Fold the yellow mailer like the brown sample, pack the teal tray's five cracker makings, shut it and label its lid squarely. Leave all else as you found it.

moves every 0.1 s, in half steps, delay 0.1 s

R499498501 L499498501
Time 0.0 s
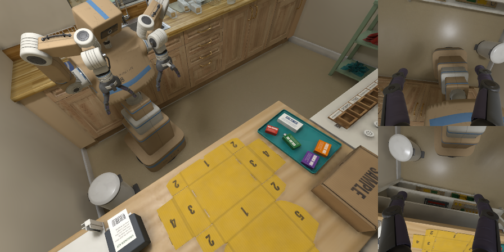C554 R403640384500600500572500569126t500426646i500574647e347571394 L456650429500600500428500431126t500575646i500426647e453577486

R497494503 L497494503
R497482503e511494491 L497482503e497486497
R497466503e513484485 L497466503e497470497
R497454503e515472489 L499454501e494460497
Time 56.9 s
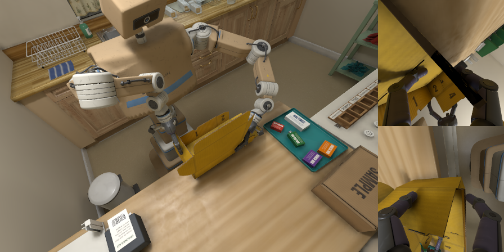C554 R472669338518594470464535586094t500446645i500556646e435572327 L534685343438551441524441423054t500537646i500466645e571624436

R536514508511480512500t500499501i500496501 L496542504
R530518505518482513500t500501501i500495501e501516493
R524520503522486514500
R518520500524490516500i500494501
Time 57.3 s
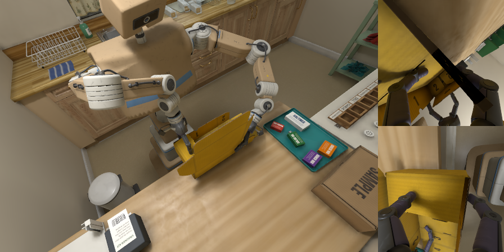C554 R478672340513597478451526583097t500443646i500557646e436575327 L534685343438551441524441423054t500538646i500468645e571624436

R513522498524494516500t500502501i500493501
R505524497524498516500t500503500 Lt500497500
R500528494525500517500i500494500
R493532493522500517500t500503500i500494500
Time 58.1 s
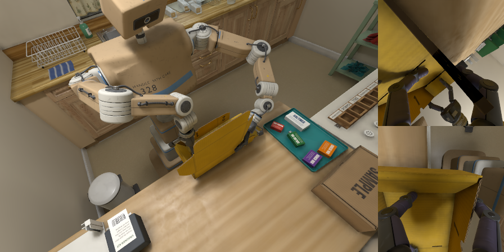C554 R478683341490599505445491583088t500446646i500551647e439586325 L534685343437551441524441423053t500537646i500468645e571625436

R480506490495500509500i500503500
Ri500504500
R501498501503502497500 L499498499500500500500
R501498501503502497500
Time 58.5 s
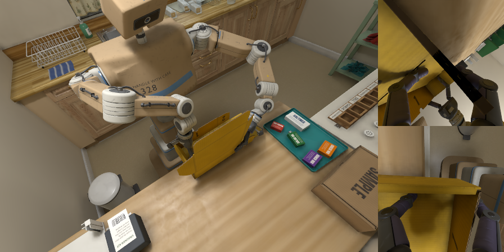C554 R475686340486599501445491583090t500446646i500552647e440587326 L534685343437551441525441423053t500537646i500468645e571625436

Rt500500501
Lt500502500i500472496
Rt500499500 Li500474496
R497498500t500499500 Li500475497
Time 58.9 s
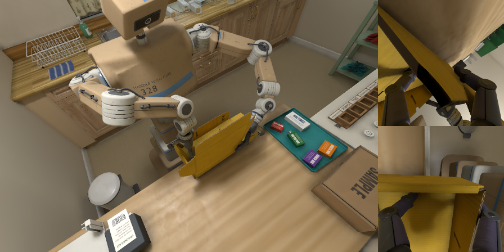C554 R476686340487599503445490583090t500446647i500553647e440587325 L535683341437551441525442423062t500534646i500456647e572624436

R491498498500502503500 L493526510498500496500t500502500i500477497
R480500493496502507500 L492548515495500493500i500479498
R474500487493502510500t500500499 L494560513495498493500i500478499
R471500482493502510500 L498556509i500475500
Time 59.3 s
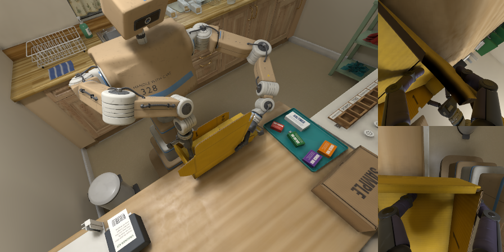C554 R474685340484599501445490583093t500443646i500553647e441587326 L534685343437550441524440424058t500540646i500465645e571625437

R473500479496504507500 Lt500496500
R504500498501502499500t500504500 L500500494500500500500t500494499i500466500
Lt500493499i500464500
Lt500495500i500468499
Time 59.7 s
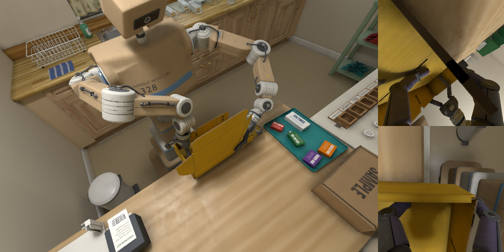C554 R473686339483599500444490582091t500445646i500553647e441587326 L534684343436551442525443422061t500538646i500461647e572624436

Rt500500501
Lt500499500i500476498
Rt500499500 Li500477499
L495518506i500478499
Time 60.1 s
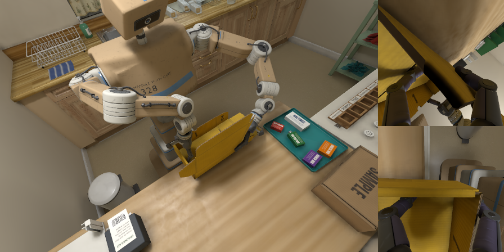C554 R473685339483599500445490583091t500446646i500553647e441587326 L534684342436550441525441423060t500536646i500459647e572624436

L495522506i500479499
R499500499501500499500 L495526506t500499500i500480499
R501502499503500497500 L496530504t500499500i500480499
R501504499503500497500 L495532503i500480499
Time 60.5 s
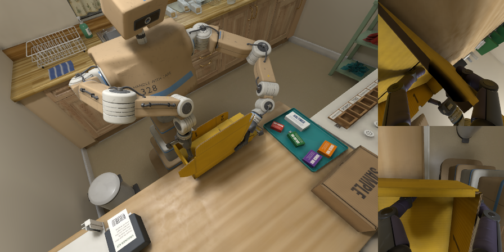C554 R473685339484599501445490583091t500445646i500553647e441587326 L534684343436550442525441423059t500537646i500462647e572625436

R499502499503500497500 L496534502
R499500499
Lt500496500
Li500477501
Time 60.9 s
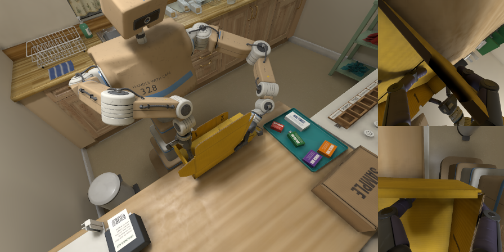C554 R474686339485599502444490582091t500445646i500553647e440588325 L534685343435550443525443422057t500539646i500465646e571625435

Lt500495500
hold
Lt500494500i500476502
R496498499
Lt500494499
Li500476501
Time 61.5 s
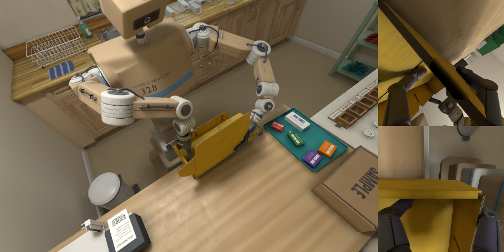C554 R473686339485599502444490582091t500445646i500553647e439588324 L534685343435550443525443422057t500538646i500465646e571625435

Lt500494499
hold
R497500500 Li500475501
L497532500
L497536500t500494499
R494496495499500501500 L497540500
R487496491496500504500 L497544500
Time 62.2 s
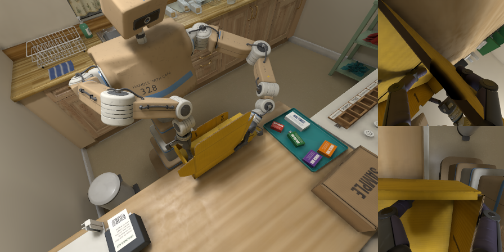C554 R473686339485599502444490582092t500445646i500553647e439587324 L534685343435550443525443422056t500537646i500465646e571625435

R484496488495500506500 L497544497
R484496488496500507500 Li500472501
R481494483 Lt500493499
R479494481497502503500 Li500471501
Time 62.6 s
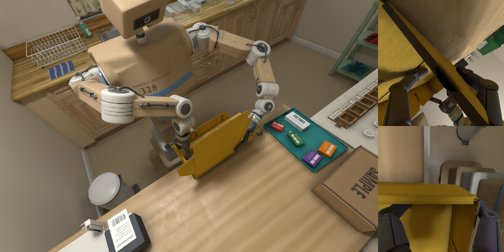C554 R471686338482598500444490582093t500444646i500553647e440587325 L534685344434549443525443422054t500538646i500467646e571625435

R484496485t500502501
Lt500493499i500470501
Rt500504501 L500542500
R490498491 Lt500492499i500469500
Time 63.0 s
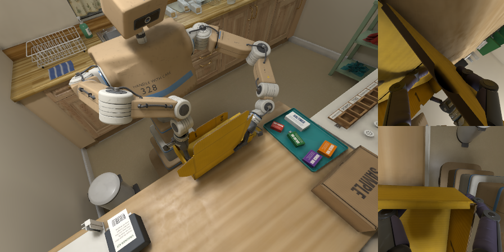C554 R469685337481598499442490581094t500443646i500553647e439586324 L533685343434549443525443422054t500538646i500468646e571625435

Rt500505500
R490502491 Li500468500
R491508492t500506500
R499502499497508500500 Li500467500
R509490508498508496500 Lt500491499
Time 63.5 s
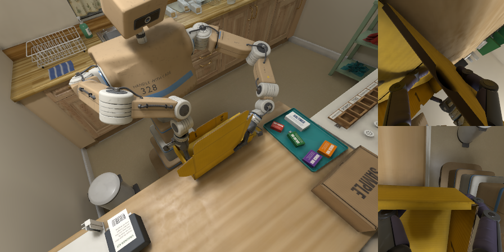C554 R470685337482598499443491582092t500445646i500553647e439586324 L533685343434549443525443422053t500537646i500468646e571625435

R512466511497506492500t500505500 L500540500i500466499
R510442507497504489500t500501500 L499538499
R503428500498502487500t500498500 L499536499i500465499
R496422496499500489500t500497500 L499534499
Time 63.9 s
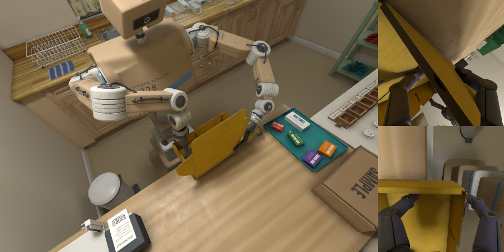C554 R472677338489599497445496583088t500449646i500553647e437582324 L533685343435549443525443422052t500535646i500467646e571625435

R485436487508500491500t500497500 L500532500t500494499i500465499
R475460477519502493500e437478459 Lt500495499
R479482481518500495500e451492467
R491494492510500498500 Lt500496499
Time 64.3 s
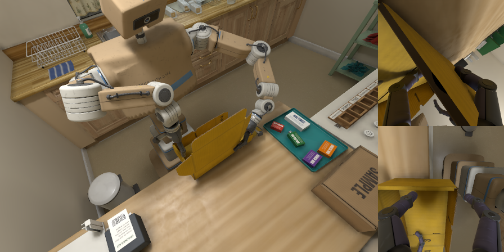C554 R468665335496600506444493583091t500446646i500553647e423573316 L533685343435550443525443422052t500534646i500466646e571625435

Li500465498
Lt500497499
hold
L499534501t500498500
